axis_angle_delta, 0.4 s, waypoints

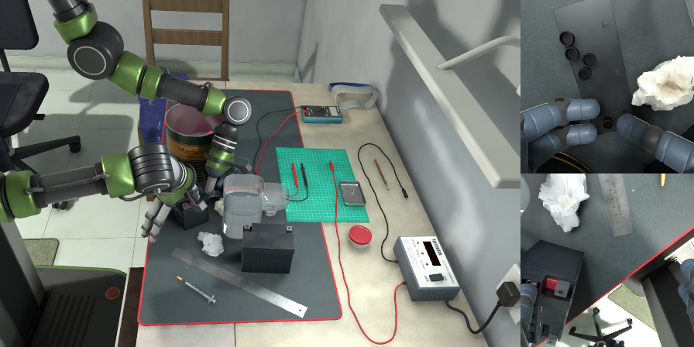R 413 -27 97, -12 13 -98, -59 -81 -3, 126, tips 0 -76 145, 12 74 147, -12 74 146. L 506 145 5, 0 0 -100, -47 -88 0, 14, tips 0 16 129, 12 -15 131, -12 -15 131. Base. Camera 555 -709 862, 5 74 -67, 100 0 7

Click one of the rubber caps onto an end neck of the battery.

right position: -0.3 0.0 -0.1; rotation: -0.87 -0.39 -0.29 0.2; thumb: 0.0 0.1 0.0; index: 0.0 -0.1 0.0; middle: 0.0 0.0 0.0
left position: 0.0 -0.1 0.0; gripper: 1.4; thumb: 0.0 0.0 0.0; index: 0.0 0.0 0.0; middle: 0.0 -0.1 0.0
base: 0.1 0.0 -0.1
